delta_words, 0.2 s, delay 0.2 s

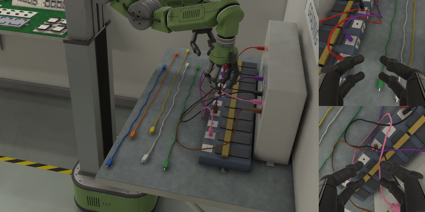R 223 637 1103, 2 100 0, 88 -2 47, 29, tips 19 -22 147, 18 22 147, -18 22 147, -18 -22 147. L 212 712 1519, 8 79 -61, -99 11 1, 28, tips 18 22 147, 18 -22 147, -18 -22 146, -18 22 146. Base. Camera 816, 1 55 83, 100 -2 0

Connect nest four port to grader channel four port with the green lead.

R left 56 down 15 near 87 tipnear 4 cw 15 tipright 4t500500500m500500500r500500500 L left 11 down 20 away 3 tipaway 18 cw 5 tipleft 2 open 1t500500500i500500500m500500500r500500500
